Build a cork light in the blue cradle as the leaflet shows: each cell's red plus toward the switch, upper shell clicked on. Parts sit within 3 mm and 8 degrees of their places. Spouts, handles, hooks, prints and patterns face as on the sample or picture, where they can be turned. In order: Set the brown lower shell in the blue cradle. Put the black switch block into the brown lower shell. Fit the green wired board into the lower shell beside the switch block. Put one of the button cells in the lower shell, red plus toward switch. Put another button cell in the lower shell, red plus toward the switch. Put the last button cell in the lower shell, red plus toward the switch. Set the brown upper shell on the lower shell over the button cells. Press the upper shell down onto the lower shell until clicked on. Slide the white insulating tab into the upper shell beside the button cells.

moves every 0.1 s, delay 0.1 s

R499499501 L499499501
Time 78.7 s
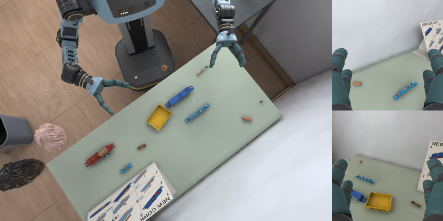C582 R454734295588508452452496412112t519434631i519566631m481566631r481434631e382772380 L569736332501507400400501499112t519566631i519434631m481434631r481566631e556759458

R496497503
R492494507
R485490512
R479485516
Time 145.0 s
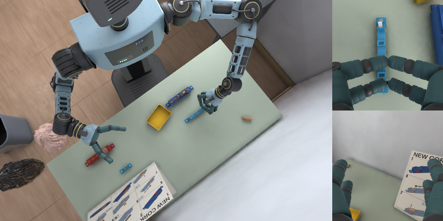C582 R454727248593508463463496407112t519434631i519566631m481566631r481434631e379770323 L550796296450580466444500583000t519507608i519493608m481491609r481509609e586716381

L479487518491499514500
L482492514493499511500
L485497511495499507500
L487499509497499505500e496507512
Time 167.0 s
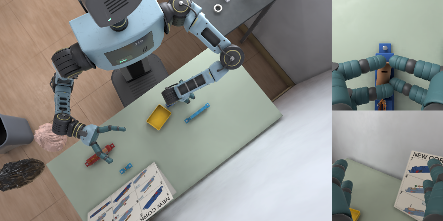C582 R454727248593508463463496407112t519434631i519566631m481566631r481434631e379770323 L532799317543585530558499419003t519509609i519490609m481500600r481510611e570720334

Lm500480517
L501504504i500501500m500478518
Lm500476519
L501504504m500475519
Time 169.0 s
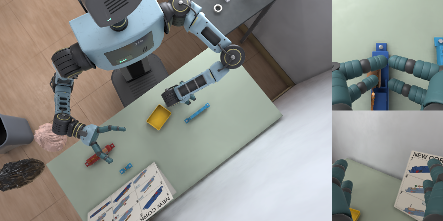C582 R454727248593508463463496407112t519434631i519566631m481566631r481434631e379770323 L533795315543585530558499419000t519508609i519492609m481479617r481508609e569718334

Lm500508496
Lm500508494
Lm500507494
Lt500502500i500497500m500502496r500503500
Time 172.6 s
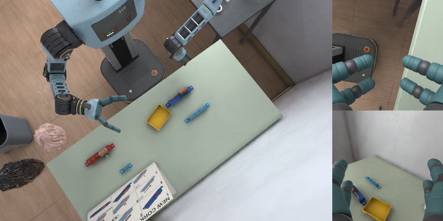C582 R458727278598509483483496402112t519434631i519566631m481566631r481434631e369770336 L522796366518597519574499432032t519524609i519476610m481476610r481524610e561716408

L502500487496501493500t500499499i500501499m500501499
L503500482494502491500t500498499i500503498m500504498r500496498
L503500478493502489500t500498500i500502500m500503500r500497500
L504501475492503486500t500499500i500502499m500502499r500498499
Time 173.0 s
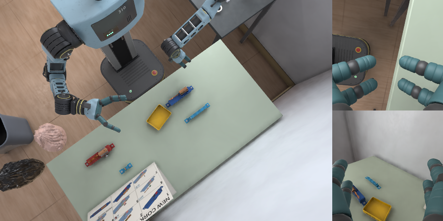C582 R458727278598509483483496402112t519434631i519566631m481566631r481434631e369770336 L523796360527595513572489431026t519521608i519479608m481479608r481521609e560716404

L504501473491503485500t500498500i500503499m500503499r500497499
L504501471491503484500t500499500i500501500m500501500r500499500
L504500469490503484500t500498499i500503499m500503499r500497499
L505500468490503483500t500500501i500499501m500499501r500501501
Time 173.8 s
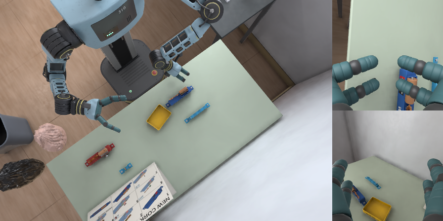C582 R458727278598509483483496402112t519434631i519566631m481566631r481434631e369770336 L528796338562578491555449434023t519520609i519481608m481481609r481519609e551719382

L503500475491503487500
L503500479493502489500
L503500483494502491500
L502500488495501493500
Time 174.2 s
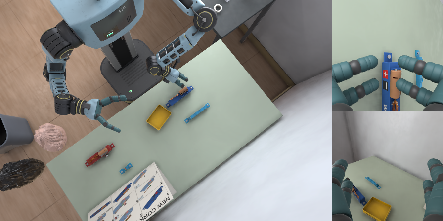C582 R458727278598508483483496402112t519434631i519566631m481566631r481434631e369770336 L529796329573566482544435438023t519520609i519480609m481481609r481519609e545721374

L501500492497501495500
L500500496498501497500
hold
hold
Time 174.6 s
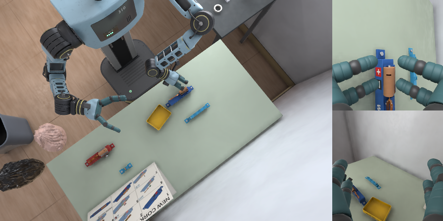C582 R458727278598508483483496402112t519434631i519566631m481566631r481434631e369770336 L530796325577561479539430440023t519520609i519480609m481481609r481519609e542722372

hold
L501501500t500499499i500501499m500501499r500498499
L503503498t500497499i500503499m500503499r500496499
L504504496t500499500i500501500m500501500r500499500
L504504495t500498499i500503499m500503499r500497499
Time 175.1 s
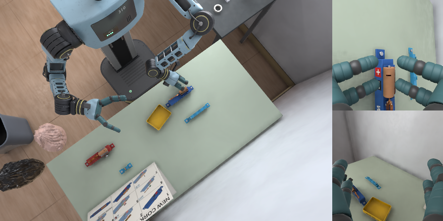C582 R458727278598508483483496402112t519434631i519566631m481566631r481434631e369770336 L530797325576561478539430440020t519518608i519482608m481482608r481517608e542722372

L503504495500501501500t500500501i500500501m500500501r500501501
L503503496
L502502498m500499501
L502501499
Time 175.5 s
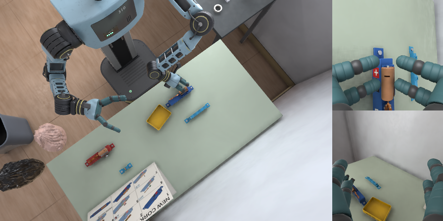C582 R458727278598508483483496402112t519434631i519566631m481566631r481434631e369770336 L531798323576561478539430440019t519518609i519482609m481483609r481517609e542722371

hold
hold
L500500501
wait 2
Lt500495500i500505500m500505500r500495500
hold
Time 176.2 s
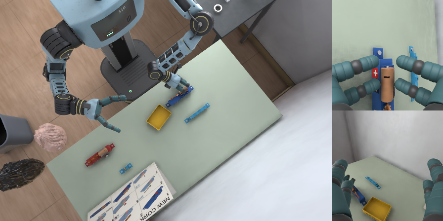C582 R458727278598508483483496402112t519434631i519566631m481566631r481434631e369770336 L532799322576561478539430440019t519518609i519482609m481482609r481518609e542723371

Lt500495500i500505500r500495500
Lt500495500i500505500m500505500r500495500
Lt500495500i500505500m500505500r500495500
Lt500495500i500505500m500502500r500499500
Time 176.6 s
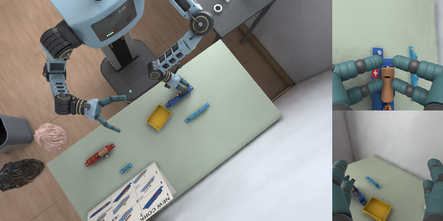C582 R458727278598508483483496402112t519434631i519566631m481566631r481434631e369770336 L532799322576561478539430440007t519511609i519488609m481488609r481512609e542723371

Lt500495500i500505500m500499500r500500499
Lt500495499i500505500
Lt500499500i500500499m500502499r500498499
Lt500500498i500501498m500504498r500496498
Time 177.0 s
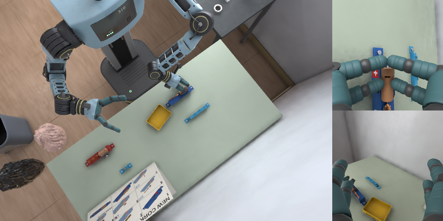C582 R458727278598508483483496402112t519434631i519566631m481566631r481434631e369770336 L532799322576561478539430440000t519506610i519493609m481487609r481513610e542723371

Li500501498
Lt500498498i500503498m500505497r500494497
hold
Li500502500m500505498r500495498
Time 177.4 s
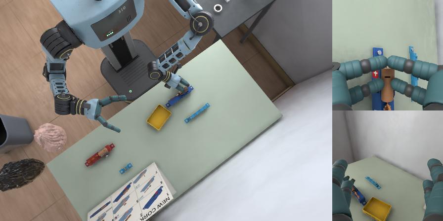C582 R458727278598508483483496402112t519434631i519566631m481566631r481434631e369770336 L532799322576561478539430440000t519506608i519493608m481488609r481512610e542723371

Lt500499500
hold
L500499500500499501500i500502499
L501499500502498503500
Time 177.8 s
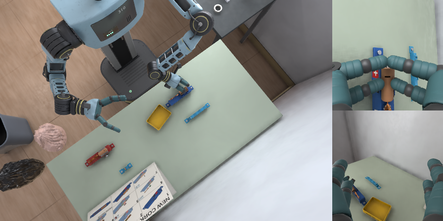C582 R457727278598508483483496402112t519434631i519566631m481566631r481434631e369770336 L532799323576562478539430440000t519506609i519493609m481488610r481512610e542723371

L501498499505498505500
L502498498508498507500
L502498498510498508500
L502498498511499508500
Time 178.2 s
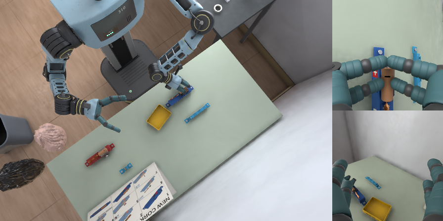C582 R458727278598508483483496402112t519434631i519566631m481566631r481434631e369770336 L532798322572568484545437436000t519506609i519493609m481488610r481512610e543722372

L502498499511499509500
L502498499511499509500
L502498499511499508500
L501499499509500507500
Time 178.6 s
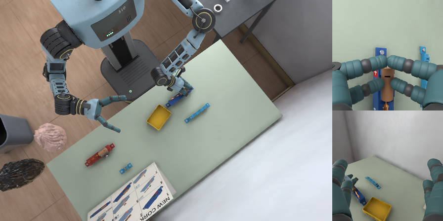C582 R458727278598508483483496402112t519434631i519566631m481566631r481434631e369770336 L532798321564577497552454428000t519506609i519493609m481488610r481512610e544720373

hold
hold
L501499501
hold
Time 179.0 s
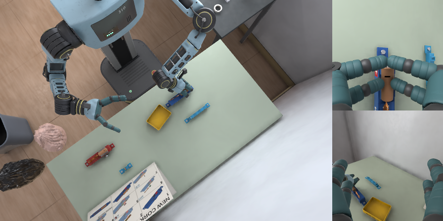C582 R458727278598508483483496402112t519434631i519566631m481566631r481434631e369770336 L532798321561579500554459426000t519506609i519493609m481488610r481512610e544720373

hold
hold
L501500500504499503500
L501499499508500506500
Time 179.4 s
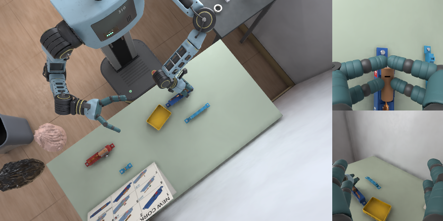C582 R458727278598508483483496402112t519434631i519566631m481566631r481434631e369770336 L533798321561580500554459426000t519506609i519493609m481488610r481512610e544720373

L502499498511500508500
L502499498512500509500
L502499498513500510500
L502499498513500510500
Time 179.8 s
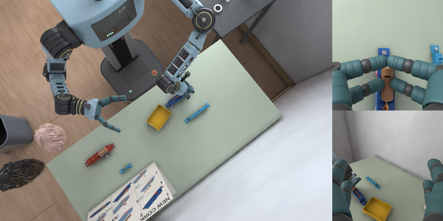C582 R458727278598508483483496402112t519434631i519566631m481566631r481434631e369770336 L533798320551585514558478421000t519506609i519493609m481488610r481512610e543720372

L502499498514500510500
L502499498513499510500
L501499498512499509500
L502500499509499507500
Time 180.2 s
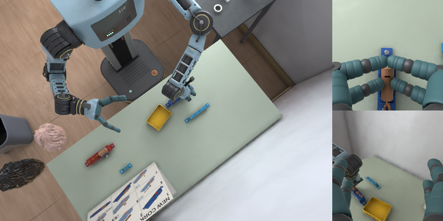C582 R458727278598508483483496402112t519434631i519566631m481566631r481434631e369770336 L534798319540587528560498420000t519506609i519493609m481488610r481512610e540721369

L501500500506499504500
hold
hold
hold
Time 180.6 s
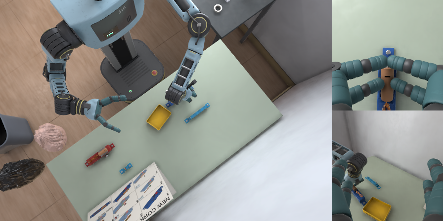C582 R458727278598508483483496402112t519434631i519566631m481566631r481434631e369770336 L534798319537587534560505421000t519506609i519493609m481488610r481512610e538722368

L500499501
L500499501500498500500
L500499501500497500500
L500499501500496500500
hold
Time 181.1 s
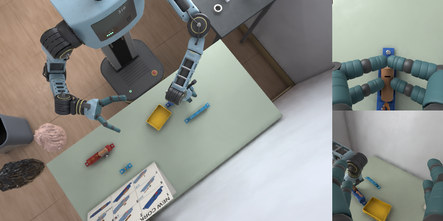C582 R458727278598508483483496402112t519434631i519566631m481566631r481434631e369770336 L534798319536587534562505422000t519506609i519493609m481488610r481512610e538722368

L501499501
hold
L501499502
hold
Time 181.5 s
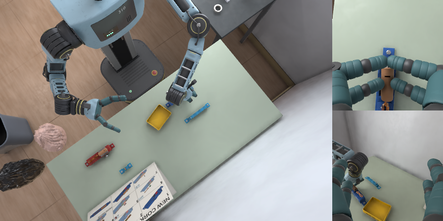C582 R458727278598508483483496402112t519434631i519566631m481566631r481434631e369770336 L534798319536587535564505423000t519506609i519493609m481488610r481512610e538722367

hold
hold
hold
hold
L501500502
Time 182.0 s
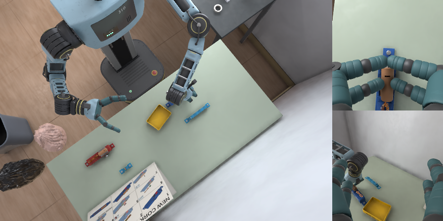C582 R457727278598508483483496402112t519434631i519566631m481566631r481434631e369770336 L534797319536587535564505423000t519506609i519493609m481488610r481512610e538722368

hold
Lt500499499i500501499
hold
hold
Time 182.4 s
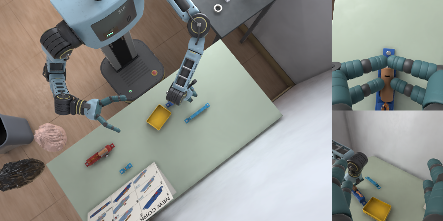C582 R457727278598508483483496402112t519434631i519566631m481566631r481434631e369770336 L534798319536587535564505423000t519506609i519493609m481488610r481512610e538722368

hold
Li500502499
L501499502499501500500
L501499502499502500500
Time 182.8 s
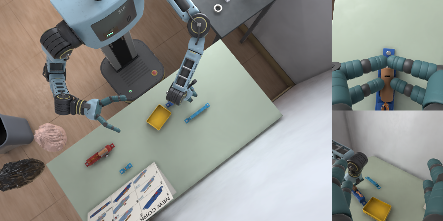C582 R457727278598508483483496402112t519434631i519566631m481566631r481434631e369770336 L534798319536587535564505423000t519506609i519493609m481488610r481512610e538722368

L501499503500503500500
L501500503500503500500
L501500502501502499500
L500500501502501497500
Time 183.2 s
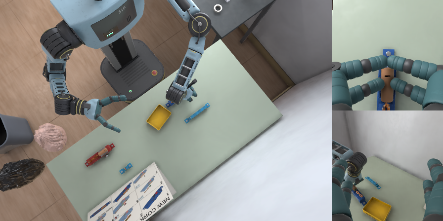C582 R458727278598508483483496402112t519434631i519566631m481566631r481434631e369770336 L534797320537587534561505421000t519506609i519493609m481488610r481512610e539722368

L500500501503500496500i500501499
L500500501503500496500
hold
hold
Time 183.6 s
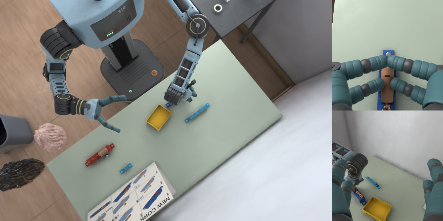C582 R457727278598508483483496402112t519434631i519566631m481566631r481434631e369770336 L534797320540584536561505421000t519506609i519493608m481488610r481512610e536722366

Li500502499
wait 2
L501501502500500499500
L500500501501500498500
L500500501502500497500
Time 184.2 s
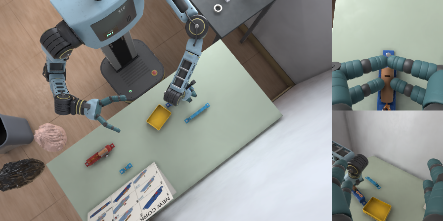C582 R457727278598508483483496402112t519434631i519566631m481566631r481434631e369770336 L534797319541584536561505421000t519506609i519493608m481488610r481512610e536722366

L499500501502500496500
L499500501502500495500
L499500501503500495500
L499500501503500495500i500501499
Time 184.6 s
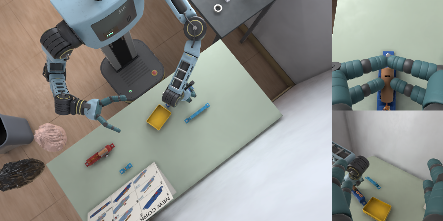C582 R458727278598508483483496402112t519434631i519566631m481566631r481434631e369770336 L534797319545581538561504421000t519506609i519493608m481488610r481512610e534723365

L499501501503500495500
hold
hold
Li500502499
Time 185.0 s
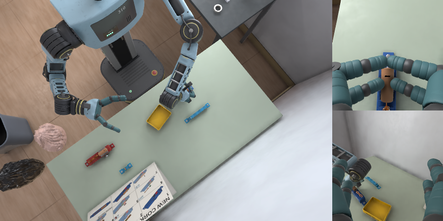C582 R457727278598508483483496402112t519434631i519566631m481566631r481434631e369770336 L534797319549577541561503421000t519506609i519493608m481488610r481512610e531724363

hold
hold
L501500501499500502500
L501500502497500503500
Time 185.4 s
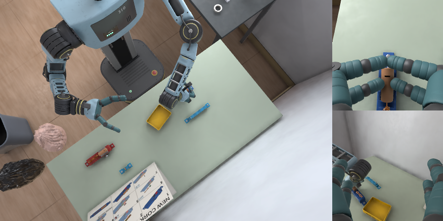C582 R457727278598508483483496402112t519434631i519566631m481566631r481434631e369770336 L534797319549577541561503421000t519506609i519493608m481488610r481512610e531724363

L502501502496500504500
L501502502496501505500
L501502502496500504500
L501502502497500503500
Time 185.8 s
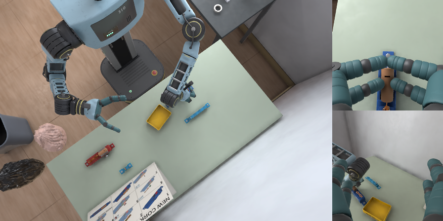C582 R457727278598508483483496401112t519434631i519566631m481566631r481434631e369770336 L534797319546580538561503421000t519506609i519493608m481488610r481512610e534723364

hold
hold
hold
L501502502
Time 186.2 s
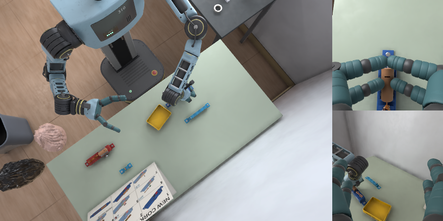C582 R457727278598508483483496402112t519434631i519566631m481566631r481434631e369770336 L534798319544583536561502420000t519506609i519493608m481488610r481512610e535723366

hold
L501503502
L501504502i500501499
hold
L501504502
L501504502i500502499
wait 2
L501501502t500500499i500501499m500504498r500497498
L501498502t500505500i500496500m500500499r500500499
Lt500510501i500491501m500496500r500505500
